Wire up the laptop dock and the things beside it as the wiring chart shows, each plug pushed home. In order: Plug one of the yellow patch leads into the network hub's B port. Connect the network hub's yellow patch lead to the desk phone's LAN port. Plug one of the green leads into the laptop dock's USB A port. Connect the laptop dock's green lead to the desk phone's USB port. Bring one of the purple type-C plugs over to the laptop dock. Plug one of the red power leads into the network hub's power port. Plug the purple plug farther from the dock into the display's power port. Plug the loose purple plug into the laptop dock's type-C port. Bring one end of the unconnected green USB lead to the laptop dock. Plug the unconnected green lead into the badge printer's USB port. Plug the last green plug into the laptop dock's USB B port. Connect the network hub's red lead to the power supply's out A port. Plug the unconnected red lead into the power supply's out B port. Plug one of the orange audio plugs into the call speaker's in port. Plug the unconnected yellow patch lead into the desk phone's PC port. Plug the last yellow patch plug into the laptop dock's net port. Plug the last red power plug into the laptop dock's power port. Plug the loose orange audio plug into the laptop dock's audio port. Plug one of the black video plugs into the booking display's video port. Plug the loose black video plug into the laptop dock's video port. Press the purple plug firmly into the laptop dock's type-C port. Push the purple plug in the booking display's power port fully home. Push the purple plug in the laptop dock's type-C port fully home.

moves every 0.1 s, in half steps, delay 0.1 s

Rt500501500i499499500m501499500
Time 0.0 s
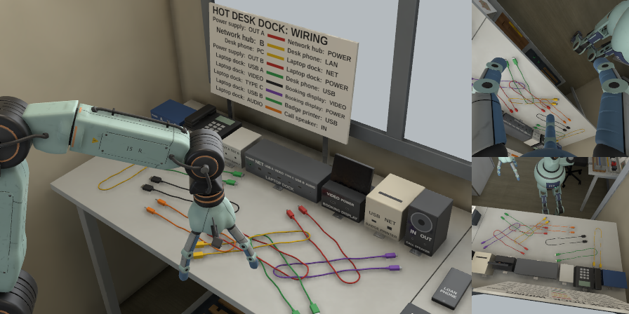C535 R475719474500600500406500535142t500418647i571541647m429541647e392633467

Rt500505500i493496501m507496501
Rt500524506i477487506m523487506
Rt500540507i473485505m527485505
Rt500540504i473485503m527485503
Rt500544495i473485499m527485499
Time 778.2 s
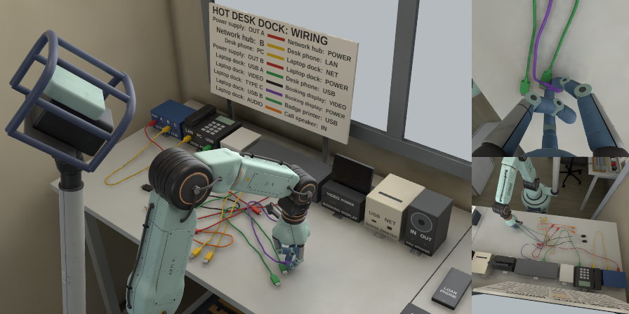C535 R514786532488599498599512510019t500529602i512505648m489504648e460680490

R503502501499498510500
R503504501499496514500
R500504500499496514500
R500504500498498513500
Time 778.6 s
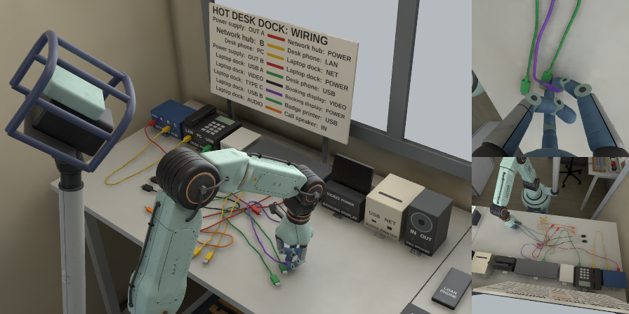C535 R515786532480598497597520512019t500528602i512505648m489504648e464682492

R502502499498500508500
R502502499499500505500
R500502500
hold
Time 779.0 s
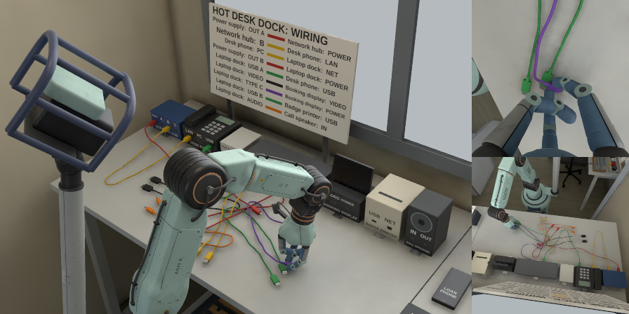C535 R515786532475597496596526512019t500529602i513505648m490504648e467684493

Ri495500498m503502498
Ri491500496m504503497
Ri487500494m506504496
Ri484499492m510503495
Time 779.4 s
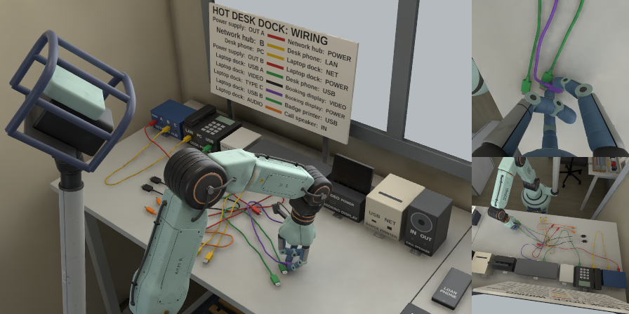C535 R515786532475597496596526512021t500529602i512506648m487506647e467684494

Ri482497491m514501494
Ri481496491m519498493
Ri492500495m513500495
Ri497503496m512501495
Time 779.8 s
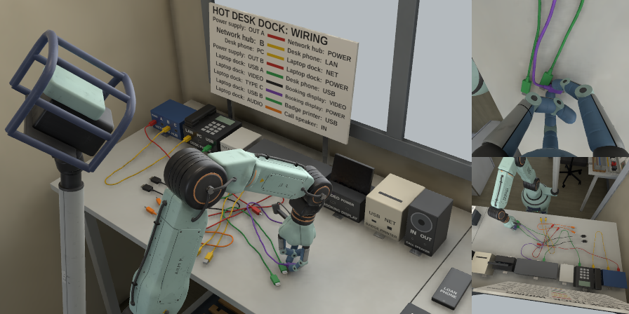C535 R515786532475597496596526512021t500528602i510506647m486508648e467684494

Ri503507497m510501494
Ri504508497m507500494
Ri503507498m501499496
Ri500502500m495498500
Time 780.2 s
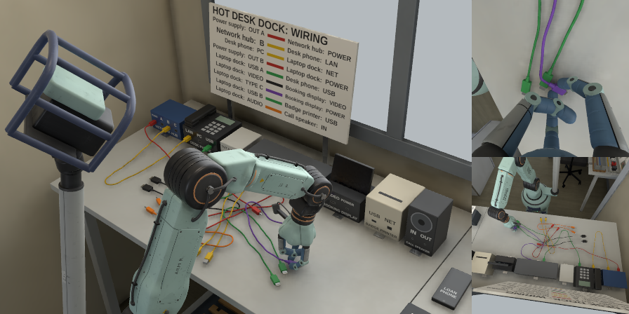C535 R515786532475597496596526512026t500529602i517514645m491510644e467684494

Ri496496503m489497504
Ri497493503m494500505
Ri499495501m498501502
Rm501502500
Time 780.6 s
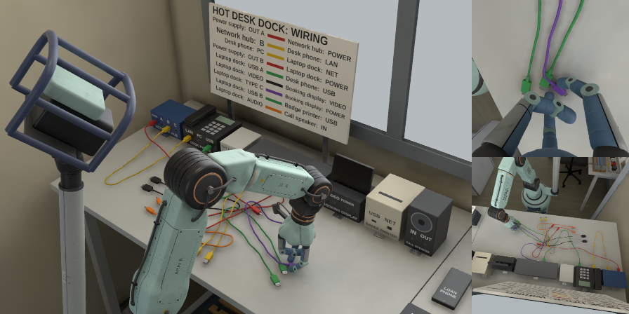C535 R515786532475597496596526512028t500529602i516511647m483508647e467684494

hold
hold
hold
hold
hold
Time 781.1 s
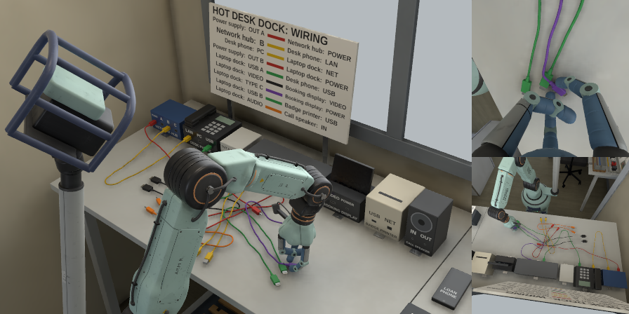C535 R515786532475597496596526512027t500528602i516509647m484509647e467684494

Ri501500500
hold
hold
R500500500499502498500
R501500502501506497500
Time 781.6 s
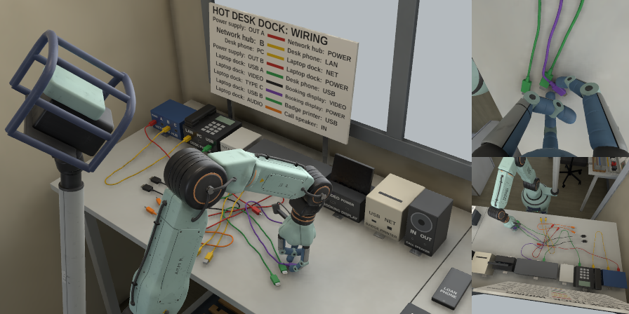C535 R515786532475597496596526512028t500529602i517509647m484509647e467684494

R501500502501514495500
R503500501501520490500
R501500502502522487500
R501502502502522487500
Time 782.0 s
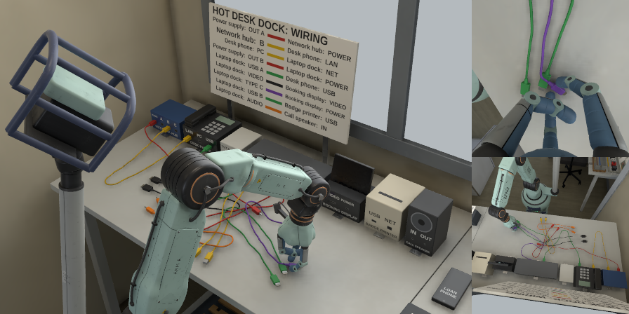C535 R515787533479598499598521503028t500528602i517509647m484509647e465683492

R501504502501518490500
R501504502500512496500
R500504500499506498500
R502504499
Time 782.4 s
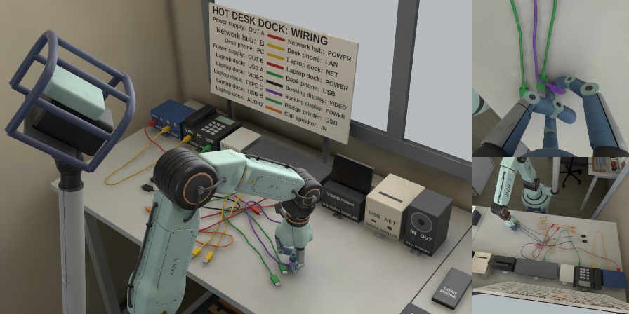C535 R515787533485599501598515490028t500528602i517509647m484509647e463681491

hold
R500500500
hold
hold
hold
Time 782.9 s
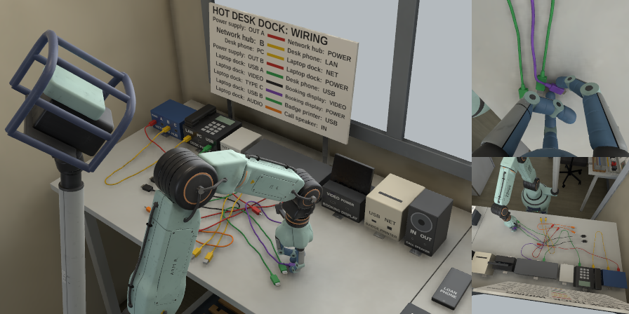C535 R516788533486599501598514489028t500529602i517509647m484509647e463681491

hold
hold
R500502500500498500500
R500502500500496500500
R500502500
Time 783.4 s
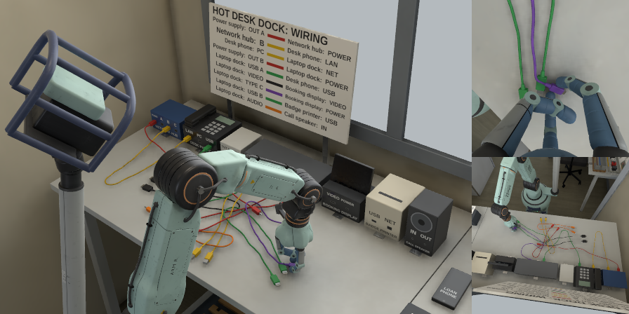C535 R516788533486599501598514489028t500528602i517509647m484509647e463681491

R500502500
R500502500
R500502500
R500502500
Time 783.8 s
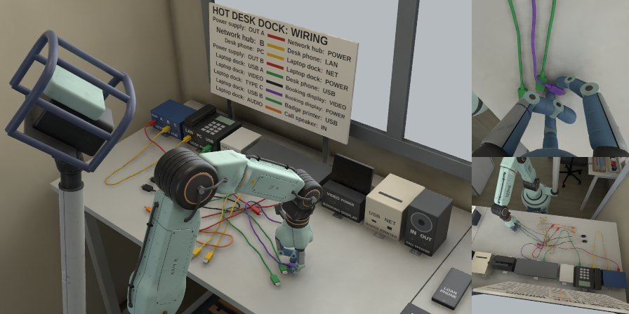C535 R516788533486599501599514490028t500528602i517509647m484509647e463681491

R500502500
R500500500m499500500
Ri500501500
hold
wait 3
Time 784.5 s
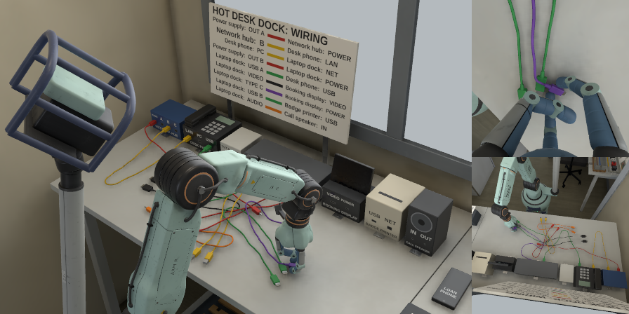C535 R516788533486599501599514490028t500528602i516510647m483509647e463682491

hold
R500498500
hold
hold
hold
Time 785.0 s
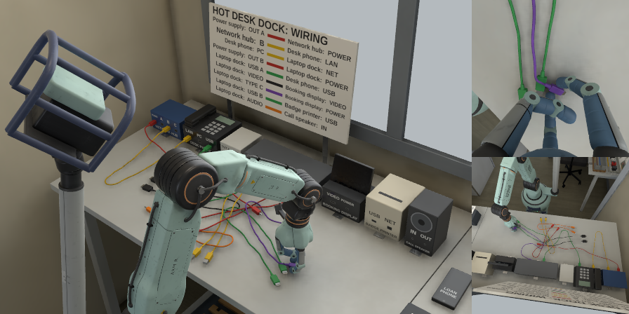C535 R516788533486599501599514490028t500529602i516510647m483509647e463681491

hold
hold
hold
Ri492495500m508496500
hold
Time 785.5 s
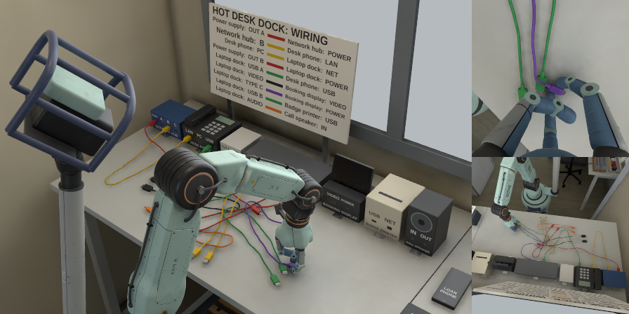C535 R516788533486599501599514490028t500528602i516510647m483509647e463681491

hold
Ri493496498m508496498
Ri489495496m512495496
Ri486495495m515495494
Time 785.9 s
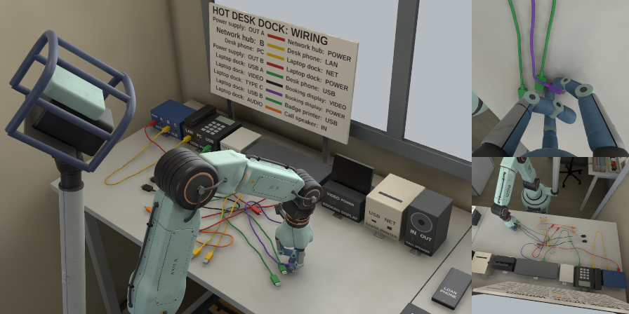C535 R516788533486599501599514490021t500528602i512506648m487506648e463681491

Ri483496493m518496492
Ri480498491m520497490
Ri478499488m522498488
hold
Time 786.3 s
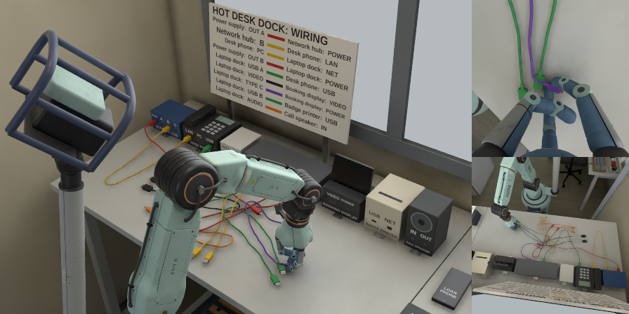C535 R516788533486599501599514490019t500528602i512503648m488504648e463681491

hold
R500496500
R502490503
R509482508
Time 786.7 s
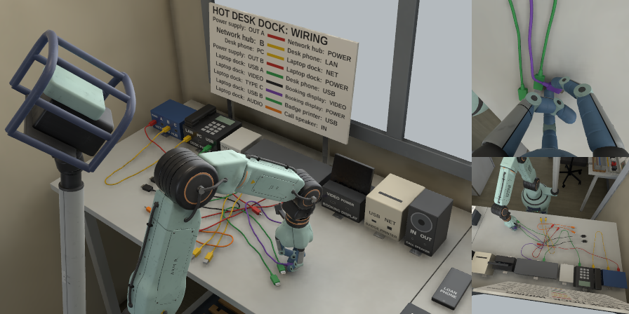C535 R516788533486599501599514490019t500528602i512504648m489504648e463681491

R517478518
R527482526500496500500
R534486534501490497500
R537490539500480496500
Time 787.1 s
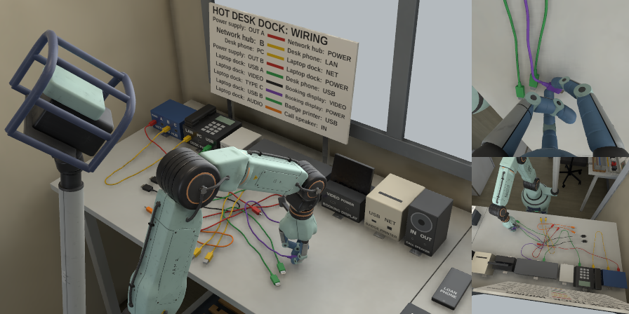C535 R519784537486599501599514492019t500529602i512504648m489504648e465682492

R536492537499472494500
R535494535499468491500
R533496532501464490500
R529496530501462490500
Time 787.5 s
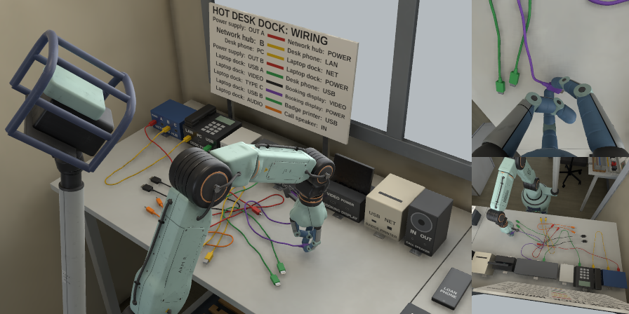C535 R528782545490600498599510511019t500528602i512504648m489504648e470686497

R530496529501462490500
R530496529501462490500
R530498529503462489500
R530498531504462491500
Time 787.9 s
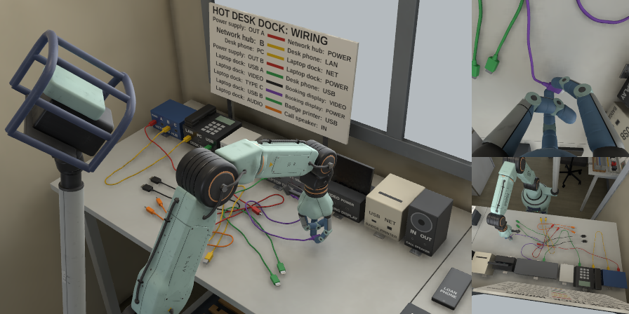C535 R535781551498600497592503539019t500529602i512504648m489504648e473689501

R532498530504462491500
R533500532505464493500
R534500534505468493500
R536500537503474494500
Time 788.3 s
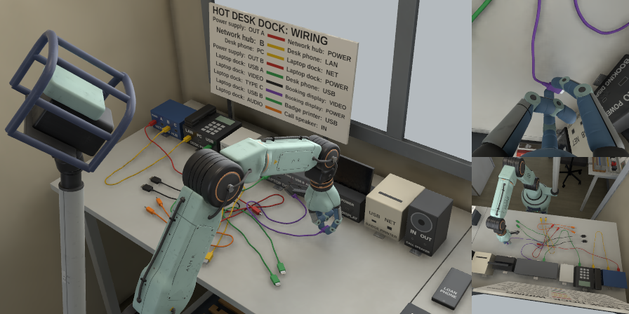C535 R542781558505600500577496564019t500528602i512504648m489504648e476692504

R538500541502482496500
R535504540502492499500
R528504537
R524504533
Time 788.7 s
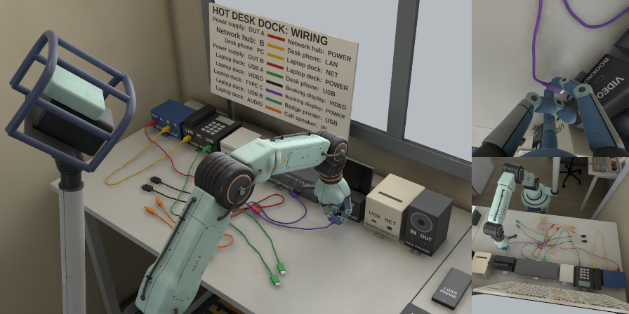C535 R550781566507600503567493574019t500528602i512504648m489504648e481699509

R519502524
R514502515
R508500509
R503500505502498499500
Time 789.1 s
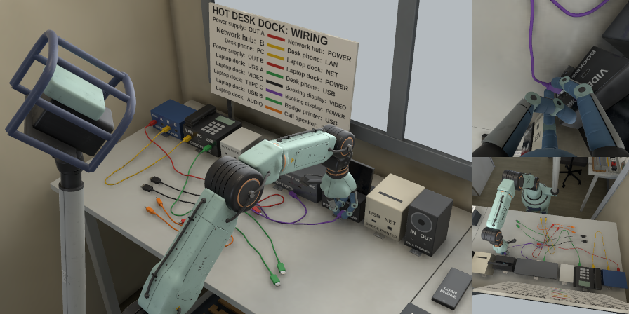C535 R554781572507600503567493574019t500529602i512504648m489504648e486705513

hold
hold
hold
hold
R502502499503500498500
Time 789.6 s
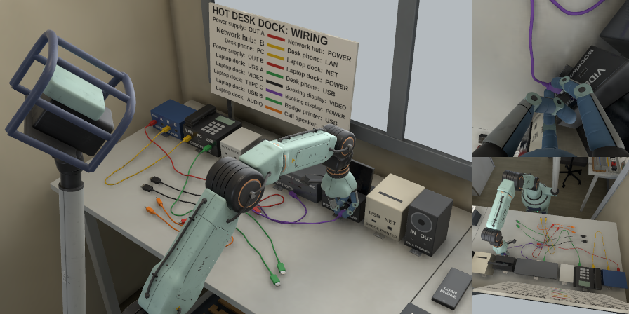C535 R555781573508600504566492575019t500528602i512504648m489504648e486705514

R502502499505500497500
R502502499507498496500
R503502501507498496500
R503500501
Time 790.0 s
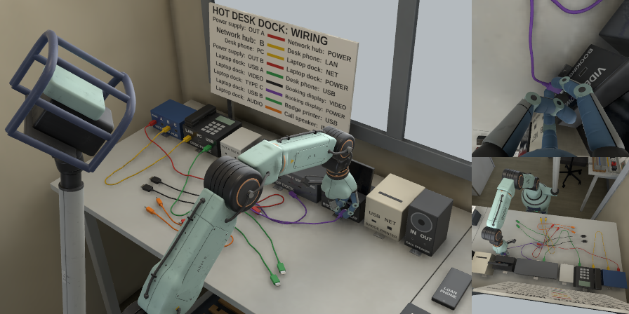C535 R555782573510599507566488575019t500529602i512504648m489504648e485703512

R504500502
hold
R502500503
hold
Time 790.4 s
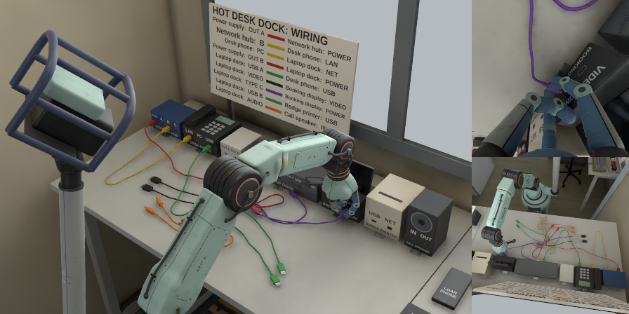C535 R556782573511599509565486575019t500528602i512504648m489504648e485703512

R501500502
R502500503
hold
hold
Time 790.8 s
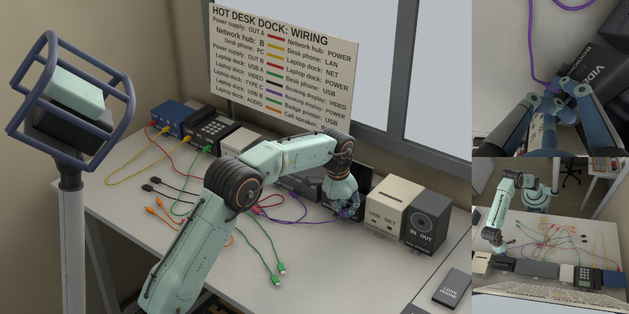C535 R556782573511599509565486574019t500528602i512503647m489503647e485703512

hold
hold
hold
hold
R503500501502500496500
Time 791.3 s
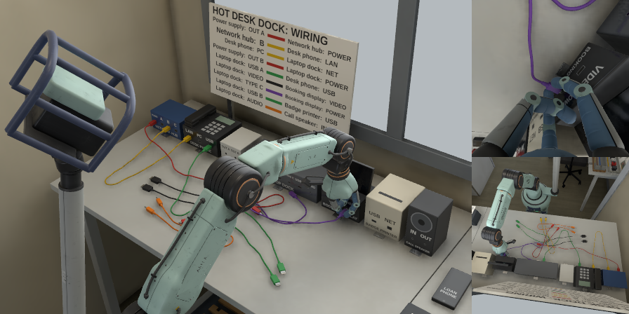C535 R556782573511599509565486574019t500528602i512503647m489503647e485703512

R500500500506500494500
R500500500508498493500
R500500500508500493500
R500500500508500493500
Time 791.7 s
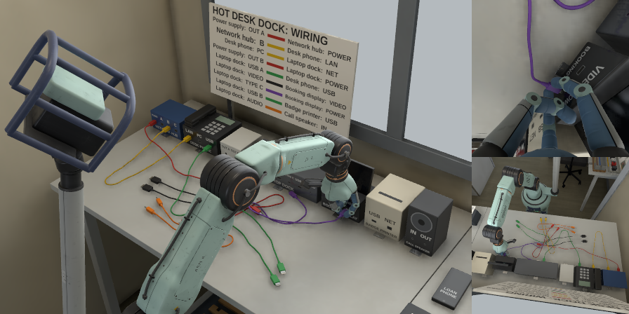C535 R556782573514598513564481574019t500528602i512503647m489502647e483701511

R500498500508500493500
R500500500508500493500
R500500500508500493500
R500500500507500496500
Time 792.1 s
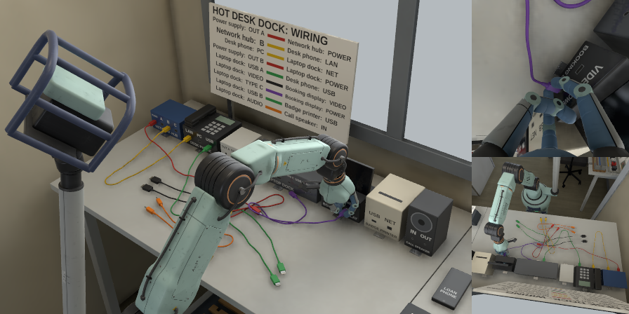C535 R556782573519596518563473573019t500529602i512503647m489502647e481698508

R500498500507500496500
R500498500508500493500
R500500500508500493500
R500500500508500493500
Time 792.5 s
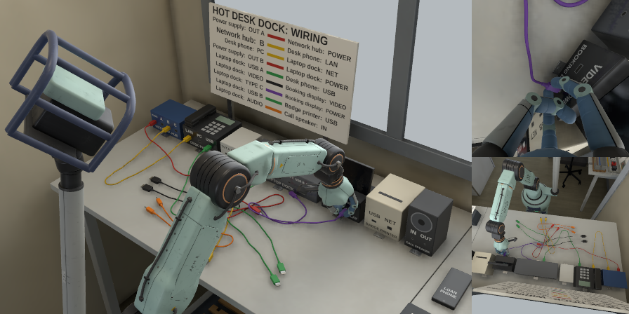C535 R556782573523594523562467571019t500528602i512503647m489502647e479695506

R502498499506500494500
hold
R501500502502500499500
hold
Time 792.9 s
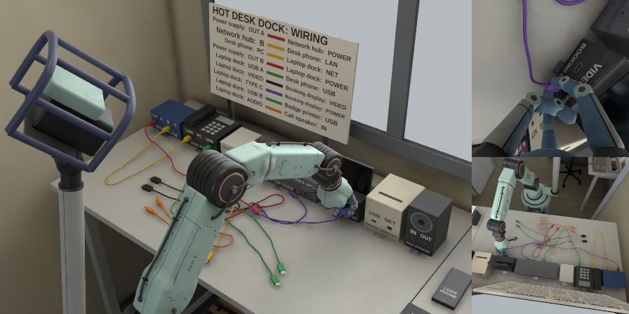C535 R556782573526593526561463570019t500529602i512503647m489502647e477693505

hold
hold
R500500500
R499500498
R496500498
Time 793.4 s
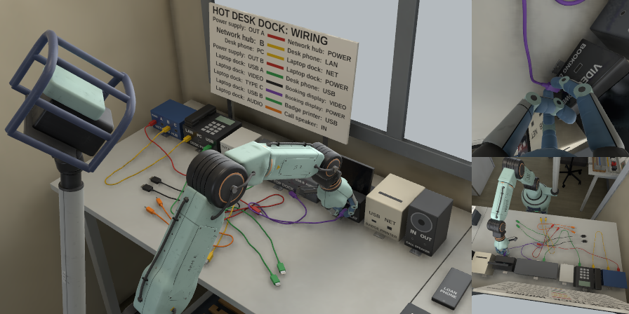C535 R556782573526593527561463570018t500528602i512503647m489502647e477693505

R495500496
hold
R498500497
hold
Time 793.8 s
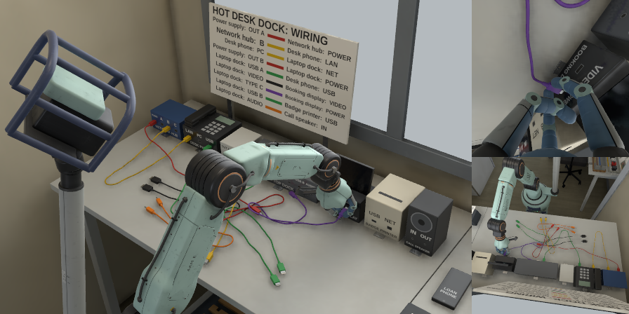C535 R555782573526593527561463570019t500528602i512504647m489503647e476693504

hold
hold
hold
hold
R500500500497498502500
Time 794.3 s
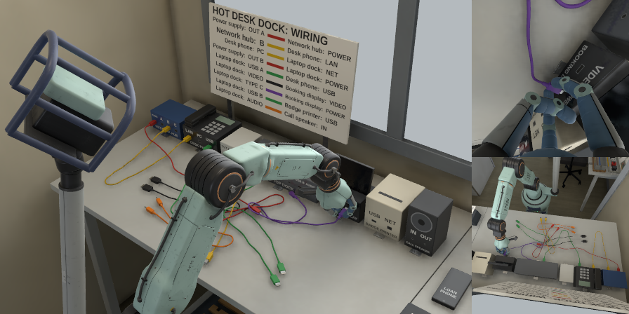C535 R555782572526593527561463570019t500528602i512504647m489503647e476692504

R500500500496498505500
R501500502491500508500
R501500502485498511500
R501502502484498512500
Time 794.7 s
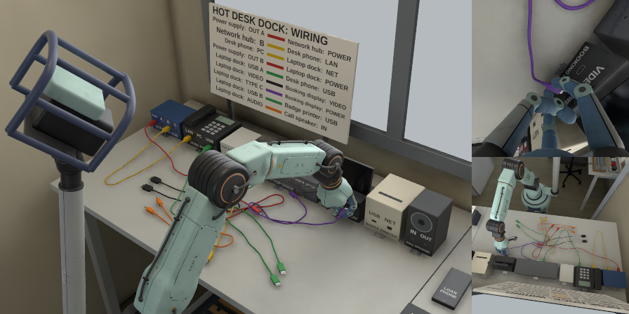C535 R555782572522595522562469572019t500528602i512504647m489503647e478694505

R501500502485498514500
R501500502486498513500
R501500502487498510500
R501500502492500507500
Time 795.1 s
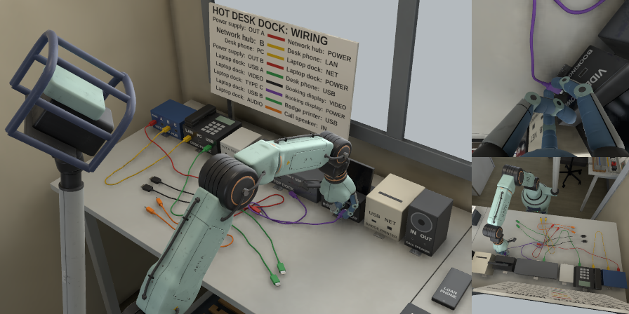C535 R555782572512599512563483576019t500529602i512504647m489503647e482700510

R501500502495500503500
hold
hold
hold
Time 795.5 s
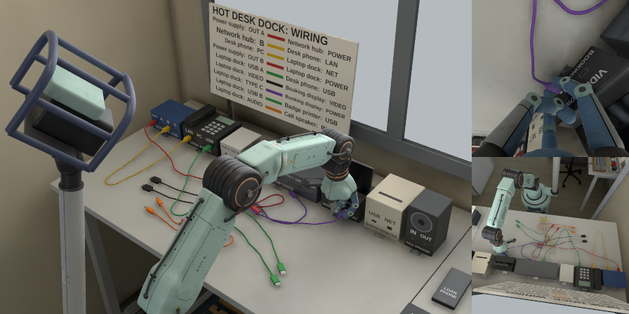C535 R555782573510599508563487577019t500528602i512504647m489503647e484702512

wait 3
R501500502
R502500503
hold
R502500503
hold
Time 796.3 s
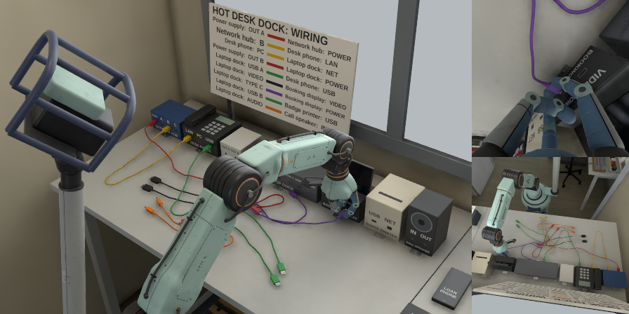C535 R555782573510599508563487577019t500528602i512504647m489503647e485703512

R502500503
hold
R502502503
hold
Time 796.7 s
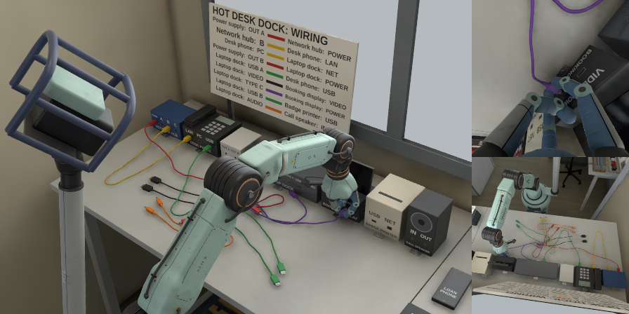C535 R556782574510599508563487577019t500528602i512504647m489503647e485703513

R502500503
hold
hold
hold
